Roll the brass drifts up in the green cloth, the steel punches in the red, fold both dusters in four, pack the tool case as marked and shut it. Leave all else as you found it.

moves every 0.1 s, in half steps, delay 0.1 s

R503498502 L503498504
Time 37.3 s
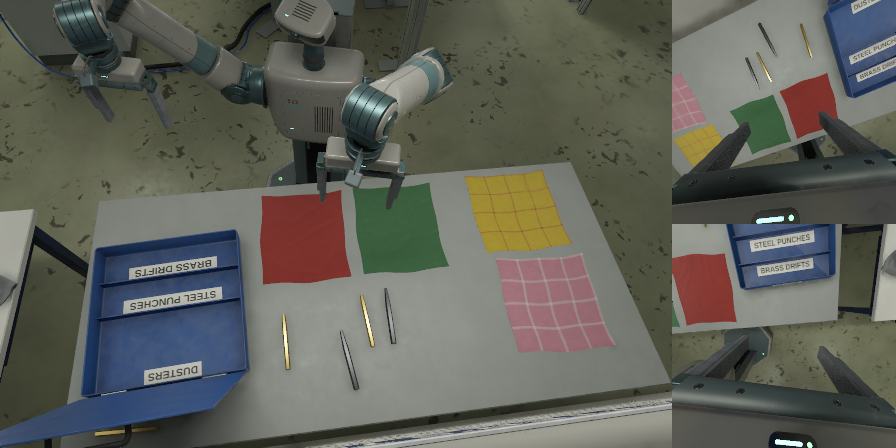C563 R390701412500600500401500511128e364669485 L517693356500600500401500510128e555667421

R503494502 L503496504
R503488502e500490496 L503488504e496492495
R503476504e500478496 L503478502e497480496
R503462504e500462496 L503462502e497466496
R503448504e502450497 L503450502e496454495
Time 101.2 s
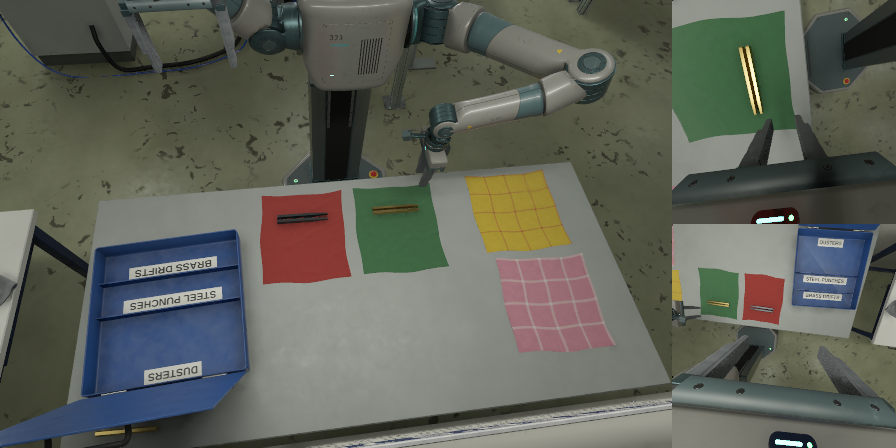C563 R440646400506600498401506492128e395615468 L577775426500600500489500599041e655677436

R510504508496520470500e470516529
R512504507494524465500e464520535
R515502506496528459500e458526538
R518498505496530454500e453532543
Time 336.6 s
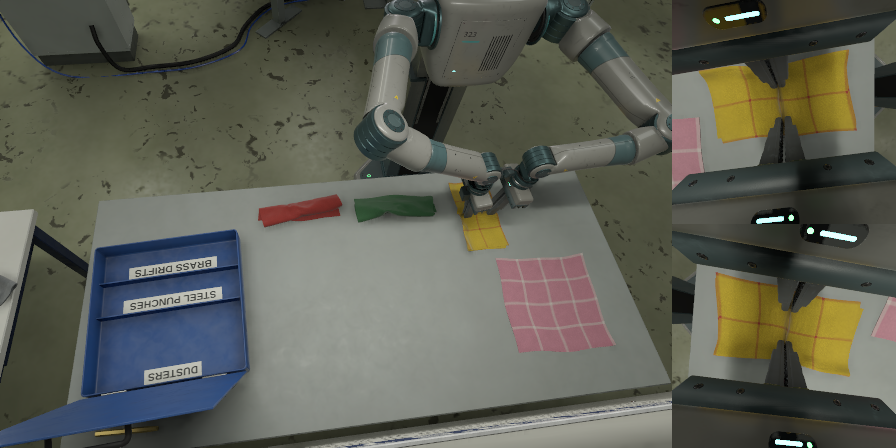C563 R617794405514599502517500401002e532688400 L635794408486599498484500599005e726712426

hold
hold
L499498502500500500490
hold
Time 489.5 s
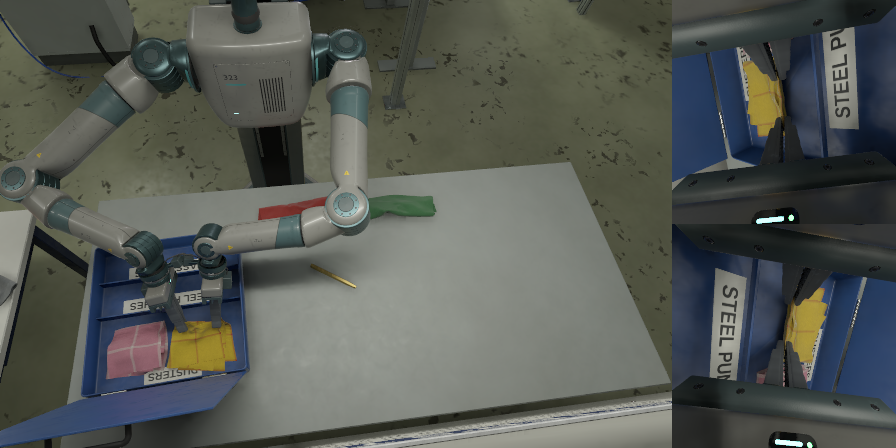C563 R408787308519585452517449416003e321723382 L430787311494585447483552584004e516715364

R505452482511500501500 L505450482511500501500
R506444481511500501500 L505444482511500501500e498460495
R506440481511500501500 L506440481511500501500
R506436481511500501500 L507436479511500501500
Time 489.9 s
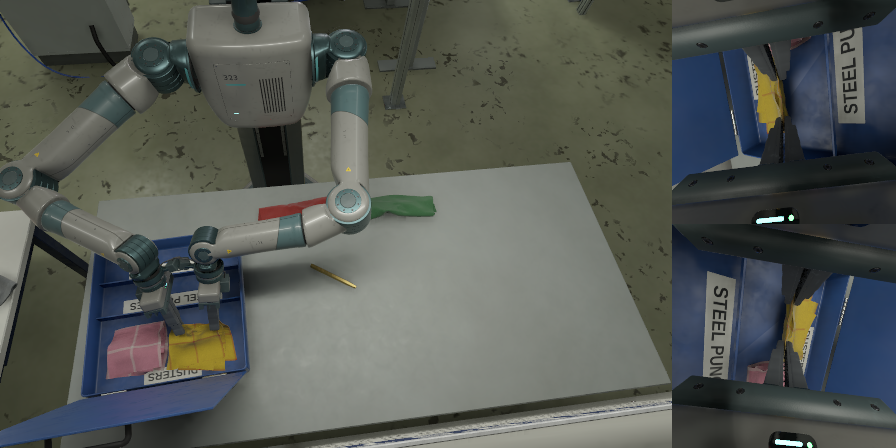C563 R408779305518588457517454413003e324719378 L430780308494587452483547587004e516710363

R506434481511500501500e523460471 L506436481512500502500
R506434481512500502500 L506434481512500502500
R505434482512500502500 L504434484512500502500
R505432487512500502500 L504432489512500502500
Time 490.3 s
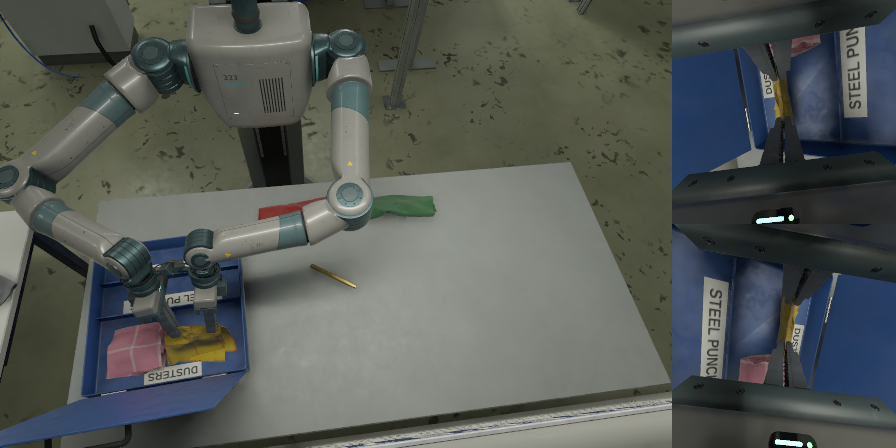C563 R409770301517591462518459410003e327713374 L431770305493590458483541590004e515704363

R502426497515500502500 L502426497515500502500
R501420507517500503500 L501420507518500501500
R498414520520500502500 L498414520520500502500
R498414533521500503500 L498414533521500503500
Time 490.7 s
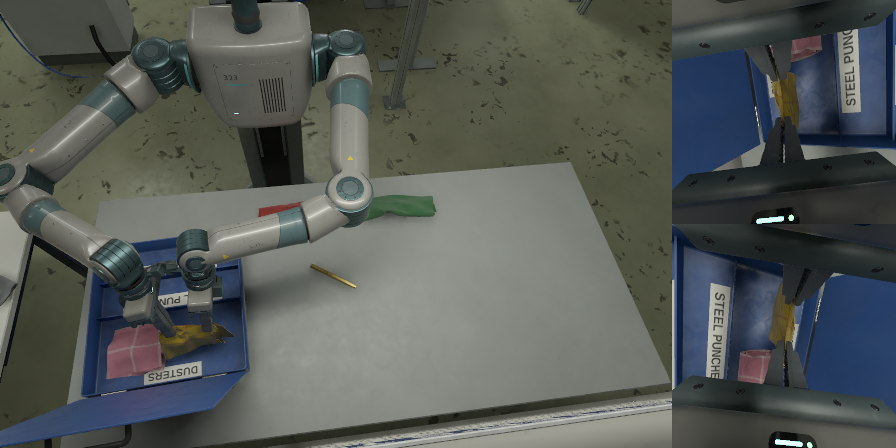C563 R409759301516594470518467407003e330706371 L431759304492594466482533593004e514697362

R500418548523500504500 L502418549521500503500
R509428562523500504500 L509426562521500503500e506460501
R521444578521502503500e511466492 L521446578521502503500e522468501
R530464590520504502500e509476491 L531464588520504502500e542480503
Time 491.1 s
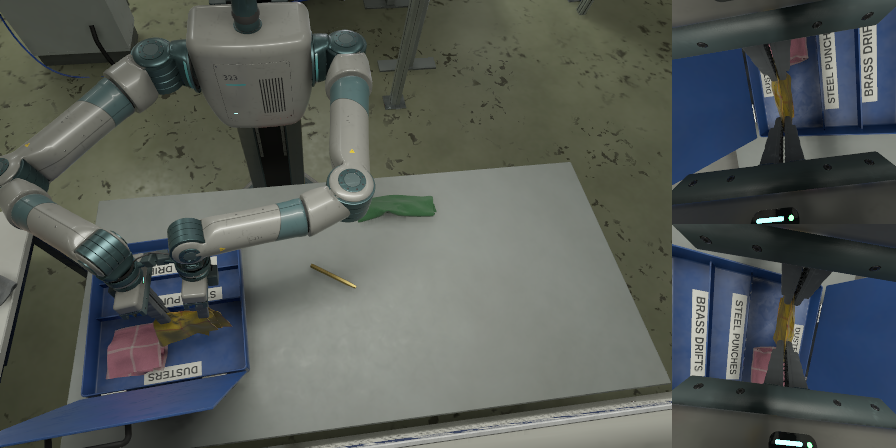C563 R410748309515597481518478404003e331700369 L431748312491597476482522596004e515691363

R538480599517504503500e508484490 L540482596518504501500e555498503
R544492602515504502500 L545492601516504500500e557504504
R545498603515504502500 L547498600516504500500
R545500603515504502500 L549500601516504500500
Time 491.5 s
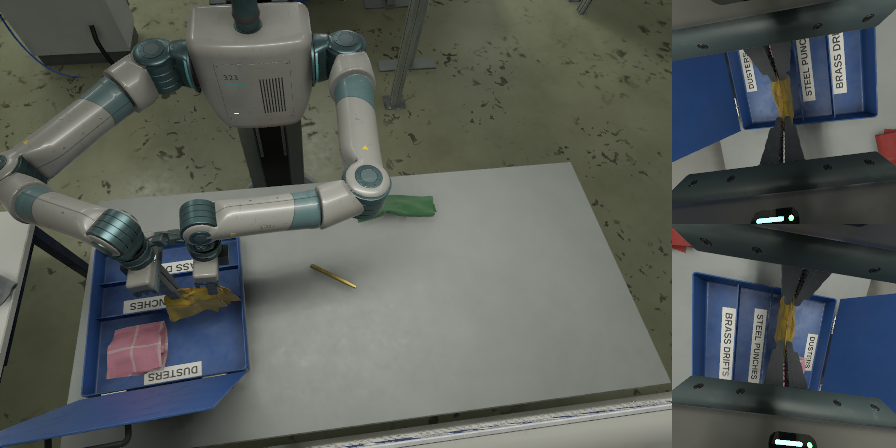C563 R416746323514598488516486402003e332698369 L437746326490598484484515598004e524690363

R545500603515504502500 L549502601515504502500
R547500604515504502500 L549502601515504502500
R547500604515504502500 L548502602515504502500
R545502603515504502500 L547502600516504500500
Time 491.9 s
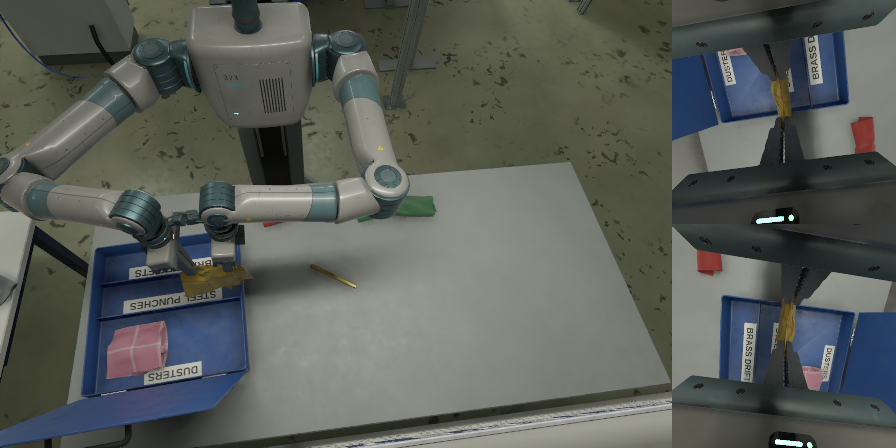C563 R423746339513599495514493401003e335698367 L444746341489599491486508599004e534692365

R538500588513502501500 L539500586513504501500
R530500569512502500500 L531500568512502500500
R520498546 L520498543
hold
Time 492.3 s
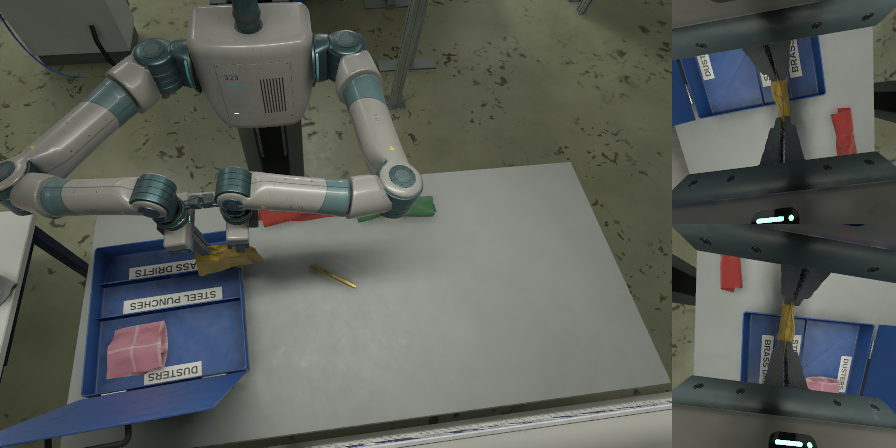C563 R428746350513599500512499401003e338699365 L449746352489599497487502599004e540694366

hold
hold
L503500504
hold
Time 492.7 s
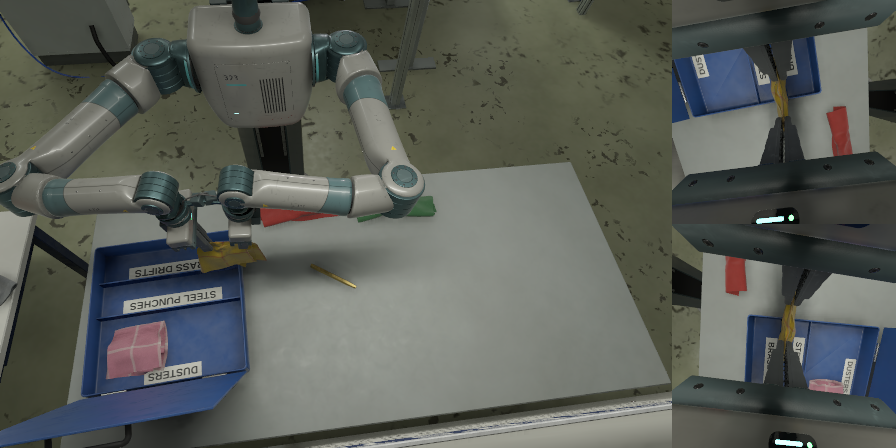C563 R428746351513599501512500401003e338699365 L450746353489599498487501599004e540694366

hold
B500502500
B500509500
B500519500
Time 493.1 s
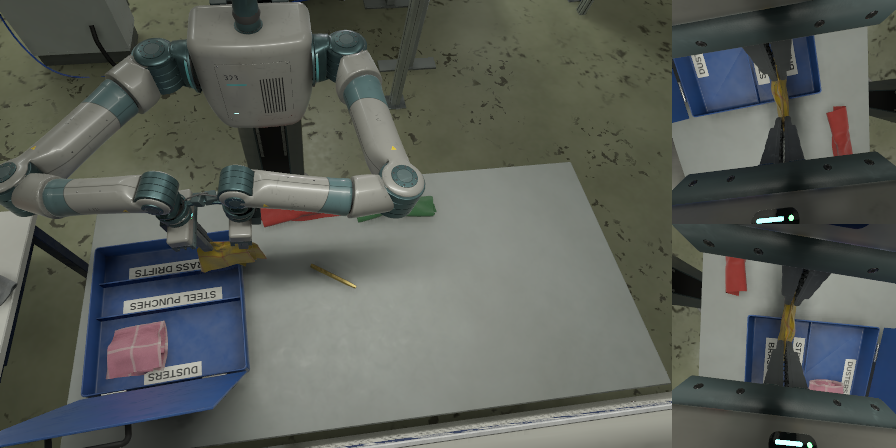C563 R429747351513599501512500401003e339699365 L451747353489599498487501599004e542694366

B501529500
R510498503501500503500 B501537501
B501545501
B501553500
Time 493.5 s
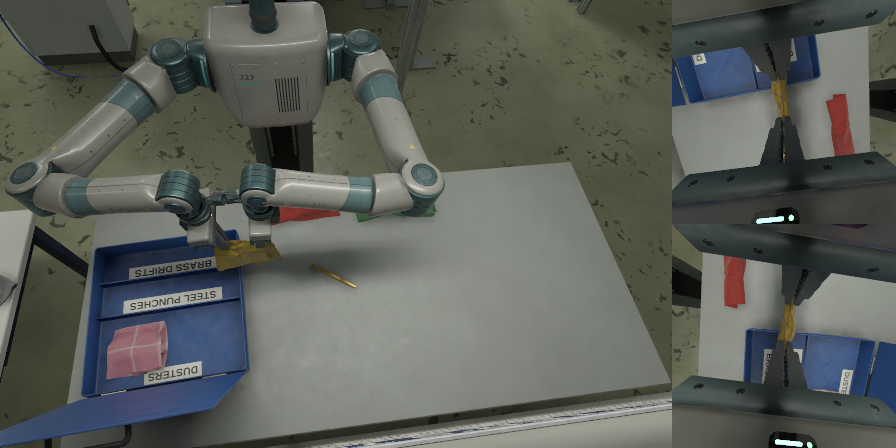C563 R444747353513599501513500401003e355699365 L466747355489599498487501599004e557694368

B502559500
B502564501
B502568501
B502572501
